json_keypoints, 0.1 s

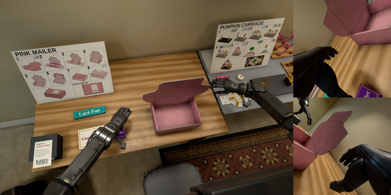R 529 -218 109, 31 58 -76, 36 66 65, 48, tips 13 9 105, 18 70 105, 3 70 105, -11 70 102, -23 71 92. L 429 295 104, 13 -8 -99, -79 59 -15, 81, tips 13 28 93, 18 -106 93, 4 -107 94, -11 -107 91, -25 -102 74. Base. Camera 176 286 925, 41 -14 -90, -20 -98 6
{"right": {"points": [492.7, -287.6, 199.5, 517.0, -240.6, 86.6, 541.6, -195.5, 131.0], "thumb": [12.5, 9.2, 104.5], "index": [18.2, 69.7, 105.1], "middle": [3.3, 69.7, 105.1], "ring": [-10.9, 70.2, 102.2], "little": [-23.4, 71.2, 92.1]}, "left": {"points": [413.5, 305.0, 222.8, 388.8, 325.0, 96.7, 468.6, 265.5, 111.7], "thumb": [12.6, 27.7, 92.7], "index": [17.6, -106.1, 93.4], "middle": [3.7, -106.9, 94.5], "ring": [-10.6, -106.7, 90.9], "little": [-25.0, -102.2, 73.5]}, "base": [0.0, 0.0, 0.000]}

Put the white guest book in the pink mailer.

{"right": {"points": [492.1, -287.0, 199.4, 516.5, -240.4, 86.4, 541.1, -195.3, 130.7], "thumb": [12.6, 9.2, 104.5], "index": [18.1, 69.9, 105.5], "middle": [3.4, 69.5, 105.7], "ring": [-10.9, 70.4, 102.2], "little": [-22.9, 71.0, 92.1]}, "left": {"points": [416.2, 337.6, 223.6, 381.8, 353.3, 99.1, 472.9, 311.8, 109.3], "thumb": [12.2, 27.9, 92.9], "index": [17.6, -106.1, 93.3], "middle": [3.7, -106.9, 94.4], "ring": [-10.5, -106.7, 90.7], "little": [-25.0, -102.2, 73.7]}, "base": [-0.2, 0.0, 0.000]}
